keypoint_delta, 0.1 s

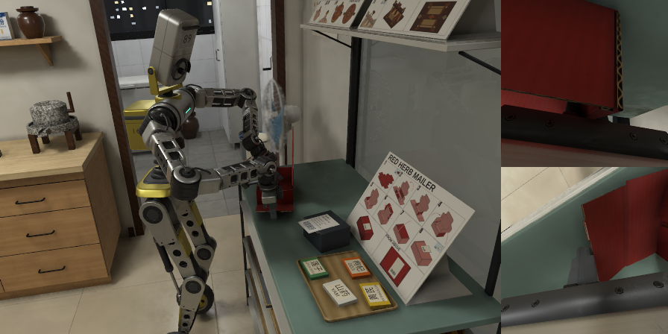R 45 713 1224, 11 98 13, 9 -14 99, 0. L 96 726 1584, 60 80 -4, 9 -1 100, 9. Base. Camera 754, -2 39 92, 100 6 0

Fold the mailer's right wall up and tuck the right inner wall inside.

R499489507509499509509497508 L499503499503498494505498512 B500500500
